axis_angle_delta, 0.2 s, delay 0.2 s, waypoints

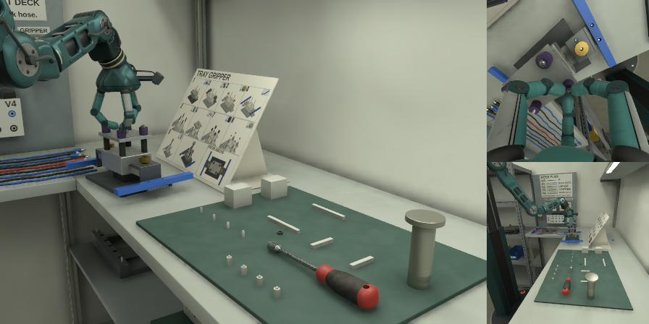R 464 327 148, 0 0 -100, -86 -52 0, 11, tips 0 -13 136, 12 7 136, -12 7 136. Base. Camera 112 -756 361, 52 81 -26, 84 -54 0

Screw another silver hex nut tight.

position: 0.0 0.0 0.0; rotation: -0.20 0.13 -0.97 1.5; gripper: 0.3; thumb: 0.0 0.7 0.0; index: -0.2 -0.2 -0.1; middle: 0.2 -0.1 0.0
base: 0.0 0.0 0.0
